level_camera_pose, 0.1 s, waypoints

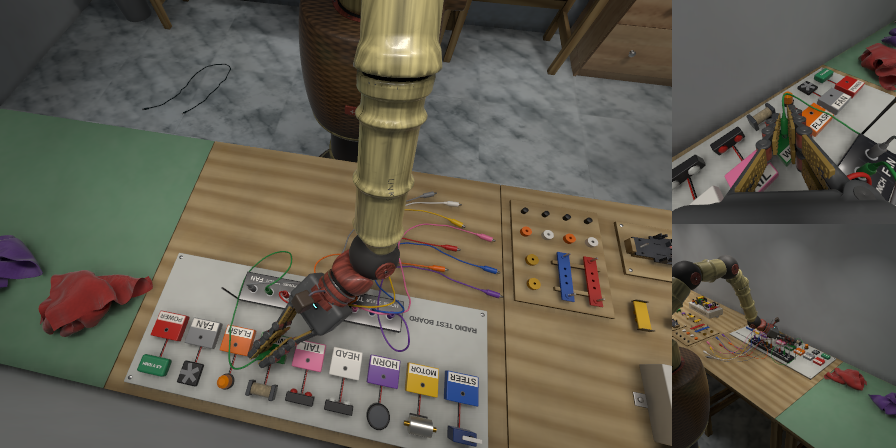R -138 617 25, -70 49 -52, -60 0 80, 11. Base. Camera 680, -1 91 42, 100 1 0
R465654256430549448440500580011 B500500500

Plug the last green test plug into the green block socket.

R468655258430549448440500580000
